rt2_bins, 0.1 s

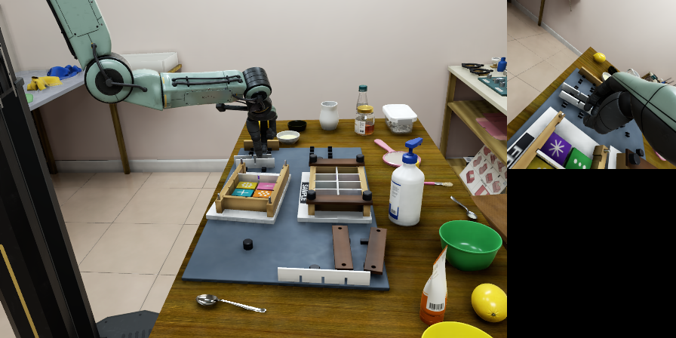R 510 174 94, 1 2 -100, 32 95 2, 8, tips 20 42 148, 31 69 149, 8 69 149, -13 49 79. Base. Camera 306 -961 577, 14 89 -43, 98 -19 -7

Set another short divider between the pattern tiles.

0 129 144 126 127 128 133 249 128 128 128 128 128 128 128 128 128 128 128 128 128 128 128
